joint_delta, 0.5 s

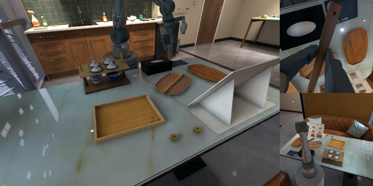R joints -11 8 121 8 41 60, 475 112 928, 15 12 -98, 79 58 19, 25. Torso joints 56. Base. Camera 988 -703 1187, -60 57 -56, 71 71 -3

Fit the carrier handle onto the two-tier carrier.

R671387580495536488475 B500500500
